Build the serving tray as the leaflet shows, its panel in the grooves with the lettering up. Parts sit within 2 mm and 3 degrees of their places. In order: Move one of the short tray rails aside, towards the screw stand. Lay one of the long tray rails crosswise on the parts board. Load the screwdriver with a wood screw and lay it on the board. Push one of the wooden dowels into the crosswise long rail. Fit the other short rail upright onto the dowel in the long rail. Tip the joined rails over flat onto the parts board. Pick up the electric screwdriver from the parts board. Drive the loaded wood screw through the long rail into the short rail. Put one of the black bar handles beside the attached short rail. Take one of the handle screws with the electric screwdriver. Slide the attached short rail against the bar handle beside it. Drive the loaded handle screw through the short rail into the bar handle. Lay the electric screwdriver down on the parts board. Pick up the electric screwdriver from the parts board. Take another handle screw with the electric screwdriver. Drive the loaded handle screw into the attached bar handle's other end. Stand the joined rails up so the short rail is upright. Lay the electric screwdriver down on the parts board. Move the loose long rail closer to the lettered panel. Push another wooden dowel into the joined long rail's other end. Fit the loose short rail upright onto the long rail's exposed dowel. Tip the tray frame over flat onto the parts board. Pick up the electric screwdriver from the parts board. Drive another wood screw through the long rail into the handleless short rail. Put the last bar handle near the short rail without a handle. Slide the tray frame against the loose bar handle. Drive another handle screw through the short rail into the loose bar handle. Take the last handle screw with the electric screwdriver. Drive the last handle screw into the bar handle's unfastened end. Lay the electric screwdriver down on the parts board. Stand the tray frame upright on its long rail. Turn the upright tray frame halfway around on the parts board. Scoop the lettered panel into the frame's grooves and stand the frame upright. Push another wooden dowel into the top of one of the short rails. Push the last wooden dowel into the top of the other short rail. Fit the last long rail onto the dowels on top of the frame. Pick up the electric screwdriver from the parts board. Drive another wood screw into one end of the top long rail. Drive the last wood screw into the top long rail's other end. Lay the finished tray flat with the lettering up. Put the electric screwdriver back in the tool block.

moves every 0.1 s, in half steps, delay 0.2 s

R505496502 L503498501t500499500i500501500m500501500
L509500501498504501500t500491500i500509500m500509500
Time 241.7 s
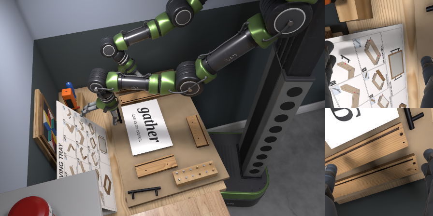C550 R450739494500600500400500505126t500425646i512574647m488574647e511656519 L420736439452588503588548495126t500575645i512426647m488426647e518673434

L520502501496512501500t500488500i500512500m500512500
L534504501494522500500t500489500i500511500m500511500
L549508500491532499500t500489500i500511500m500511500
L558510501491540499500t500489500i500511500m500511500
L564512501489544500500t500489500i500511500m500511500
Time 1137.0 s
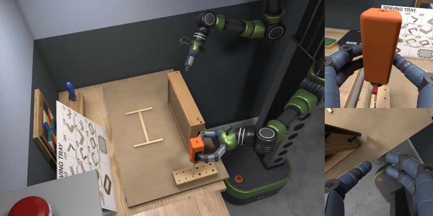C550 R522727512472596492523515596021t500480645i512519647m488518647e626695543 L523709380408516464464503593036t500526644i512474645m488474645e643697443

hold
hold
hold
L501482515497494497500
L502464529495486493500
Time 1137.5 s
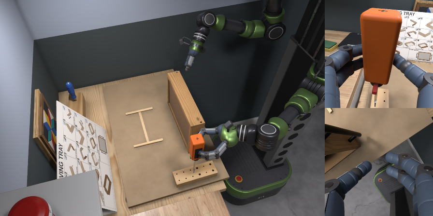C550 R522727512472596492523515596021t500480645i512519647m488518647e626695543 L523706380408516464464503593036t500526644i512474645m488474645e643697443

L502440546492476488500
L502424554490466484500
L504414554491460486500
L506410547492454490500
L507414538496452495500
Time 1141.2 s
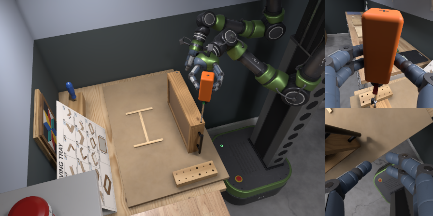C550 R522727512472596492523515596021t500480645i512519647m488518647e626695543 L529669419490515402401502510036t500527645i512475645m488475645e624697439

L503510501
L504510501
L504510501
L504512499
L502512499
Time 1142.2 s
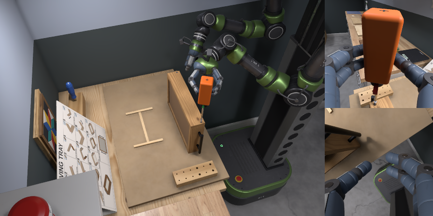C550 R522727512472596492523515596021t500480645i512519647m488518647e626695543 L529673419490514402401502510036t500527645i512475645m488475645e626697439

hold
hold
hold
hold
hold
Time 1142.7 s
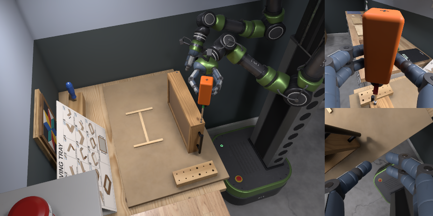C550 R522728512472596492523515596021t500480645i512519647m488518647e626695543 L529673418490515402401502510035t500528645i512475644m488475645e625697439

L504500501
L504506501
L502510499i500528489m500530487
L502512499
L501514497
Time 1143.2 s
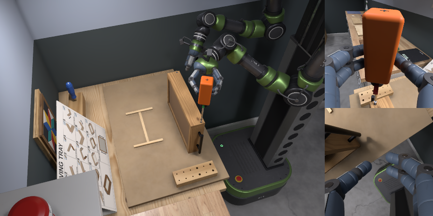C550 R522727512472596492523515596021t500480645i512519647m488518647e626695543 L530674419490514401401502510036t500528645i512475644m488475645e626697439

L501516497
hold
Lt500461480i500527491m500527491
hold
L501516496
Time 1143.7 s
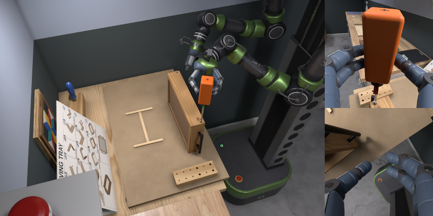C550 R523727512472596492523515596021t500480645i512519647m488518647e626695543 L530674419490514401401501510035t500528645i512475644m488475645e626697439

hold
hold
hold
hold
L499514496
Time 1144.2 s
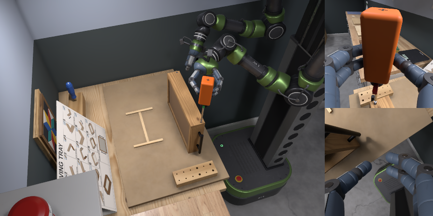C550 R523727512472596492523515596021t500480645i512519647m488518647e626695543 L530674419490514401400501510036t500526644i512474645m488474645e626697438

hold
L501514496
L501514497
L501514497
L501514497
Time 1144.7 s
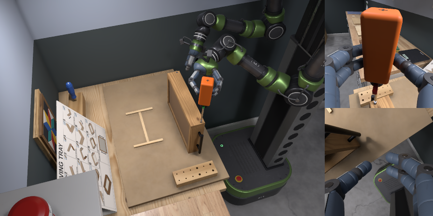C550 R523727512472596492523515596021t500480645i512519647m488518647e626695543 L530675419491514401400501510036t500526644i512474645m488474645e626697438

hold
L501516496
hold
hold
hold
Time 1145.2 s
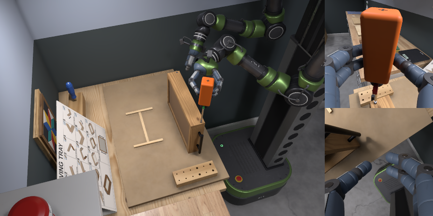C550 R523727512472596492523515596021t500480645i512519647m488518647e626695543 L530675419491514401400501510036t500526644i512474645m488474645e626697438

hold
L499516498
hold
hold
hold
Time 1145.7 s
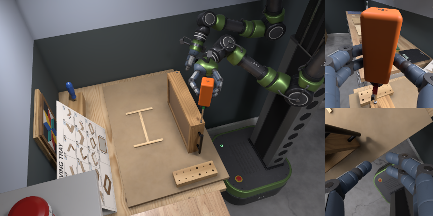C550 R523727512472596492523515596021t500480645i512519647m488518647e626695543 L530675419491514401400501510036t500526644i512474645m488474645e626697438

L501516496
hold
hold
hold
L499516496
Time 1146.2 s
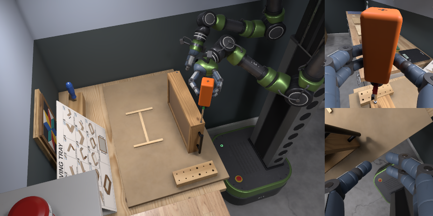C550 R523727512472596492523515596021t500480645i512519647m488518647e626695543 L530676419491514401400501509036t500526644i512474645m488474645e626697438

hold
hold
hold
hold
L501516496
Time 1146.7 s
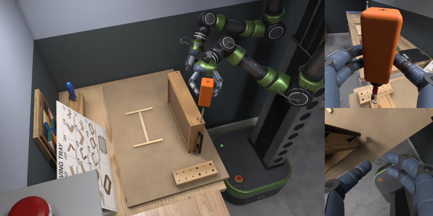C550 R523727512472596492523515596021t500480645i512519647m488518647e626695543 L530676419491514401400501509036t500526644i512474645m488474645e626697438

hold
hold
hold
hold
L499516496
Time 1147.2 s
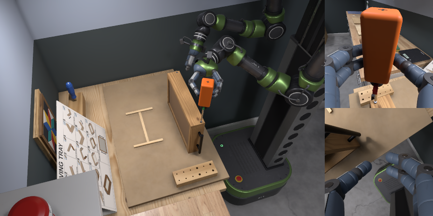C550 R523727512472596492523515596021t500480645i512519647m488518647e626695543 L530676419491514401400501509035t500526644i512474645m488474645e626697438

hold
hold
hold
L501516497
hold
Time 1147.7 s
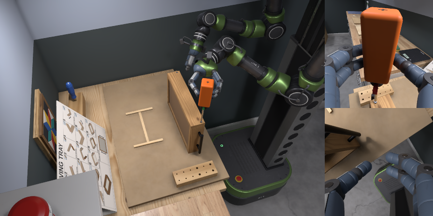C550 R523727512472596492523515596021t500480645i512519647m488518647e626695543 L530677419491514401400501509035t500526644i512474645m488474645e626697438

hold
hold
L499516496
hold
hold
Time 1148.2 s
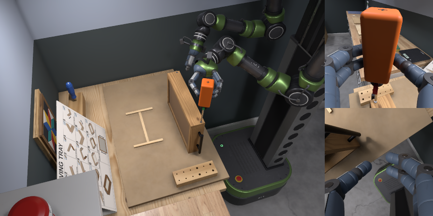C550 R523727512472596492523515596021t500480645i512519647m488518647e626695543 L530677419491514401400501509035t500526644i512474645m488474645e626697438

hold
hold
hold
L501516496
hold
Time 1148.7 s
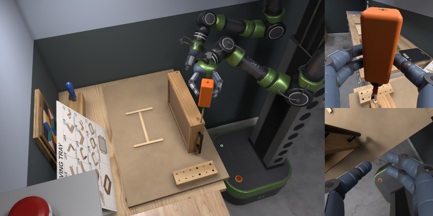C550 R523727512472596492523515596021t500480645i512519647m488518647e626695543 L530677419491514401400501509035t500526644i512474645m488474645e626697438

hold
hold
hold
hold
hold
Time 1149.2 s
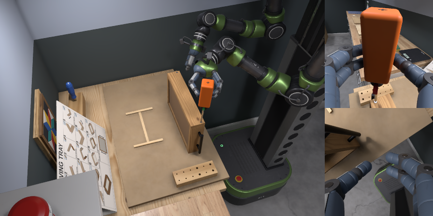C550 R523727512472596492523515596021t500480645i512519647m488518647e626695543 L530677419491514401400501509035t500526644i512474645m488474645e626697438

hold
hold
hold
hold
hold
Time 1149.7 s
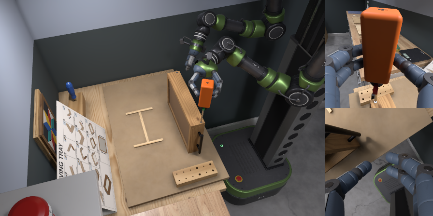C550 R523727512472596492523515596021t500480645i512519647m488518647e626695543 L530677419491514401400501509035t500526644i512474645m488474645e627697438

hold
hold
L499514498
hold
L499516498
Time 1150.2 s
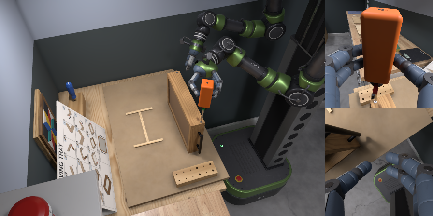C550 R523727512472596492523515596021t500480645i512519647m488518647e626695543 L530677419491514401400501509035t500526644i512474645m488474645e627697438

hold
hold
hold
hold
L501516496
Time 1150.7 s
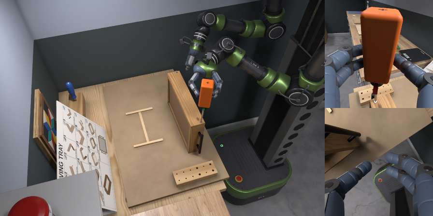C550 R523727512472596492523515596021t500480645i512519647m488518647e626695543 L530678419491513401400501509035t500526644i512474645m488474645e626697438

hold
hold
L499516496
hold
hold
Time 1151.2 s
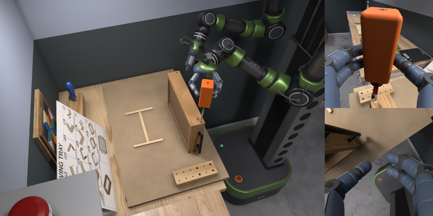C550 R523727512472596492523515596021t500480645i512519647m488518647e626695543 L530678419491513401400501509035t500526644i512474645m488474645e627697438

hold
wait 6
L501518496
hold
hold
L499516496
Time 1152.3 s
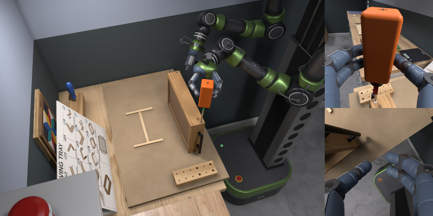C550 R523727512472596492523515596021t500480645i512519647m488518647e626695543 L530678419492513401400501509035t500526644i512474645m488474645e626697438

hold
hold
hold
hold
hold
hold
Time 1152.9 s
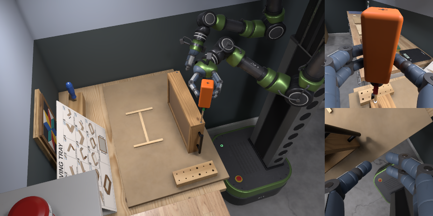C550 R523727512472596492523515596021t500480645i512519647m488518647e626695543 L530678419492513401400501508035t500527644i512474645m488474645e626697438

hold
hold
hold
L499518498
hold
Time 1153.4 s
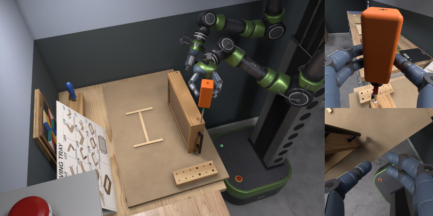C550 R523727512472596492523515596021t500480645i512519647m488518647e626695543 L530678419492513401400501509035t500527644i512474645m488474645e626697438

hold
hold
L500504494
L500490494
L500470494
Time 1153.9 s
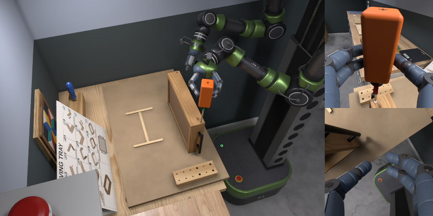C550 R523727512472596492523515596021t500480645i512519647m488518647e626695543 L530678419492514401400501509035t500527644i512474645m488474645e626697438

L501450496
L502440499t500464482i500529489m500530489
L505444502
L505462502
hold
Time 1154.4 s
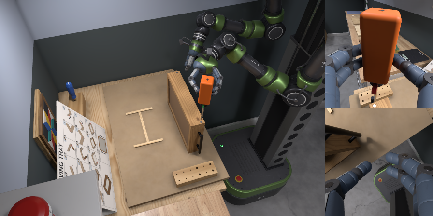C550 R522727512472596492523515596021t500480645i512519647m488518647e626695543 L529670418490515402401502510036t500526644i512473646m488473646e624697439

hold
L502498499
hold
hold
hold
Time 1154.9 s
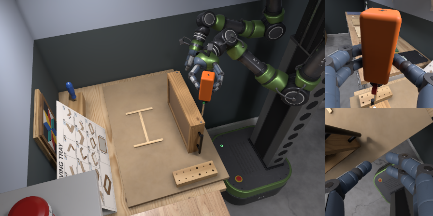C550 R522727512472596492523515596021t500480645i512519647m488518647e626695543 L529667418490515402401502510036t500526644i512473646m488473646e623697440

hold
L504498501
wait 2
R503498497507496502500t500493500i500506500m500507500 L484492497499506498500
R504498492513492506500 L461486493497514497500
R505496485523486511500 L432480488495524493500
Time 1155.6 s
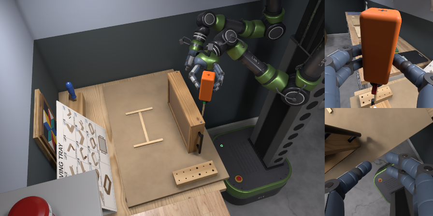C550 R522727512472596493522513597026t500478646i512521647m488521647e626695543 L528667418489515402401503512036t500526644i512473646m488473646e623697440

R507496483530480513500t500498500 L410478481493530492500
R508496480535478515500 L394482476492536488500
R507496478537476514500 L384490471492540488500
R507496478538474516500 L380504466491542486500
R507496478538474516500 L381516464489544487500
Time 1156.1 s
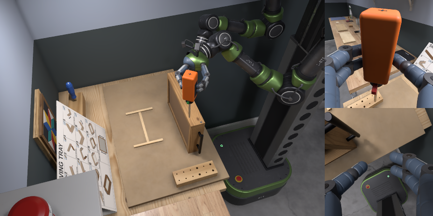C550 R523727509464593508509495599034t500474646i512524647m488525647e625695547 L510664414471512405405510531036t500526644i512473646m488473646e617696440

R509496478538474516500 L383530463488542485500t500465483i500530488m500531488
R509496478537474514500 L385540463488542485500
R508496480538472512500 L388548466488540485500
R508496480538470512500 L389552468489540487500
R508496480536470513500 L391558473491540486500
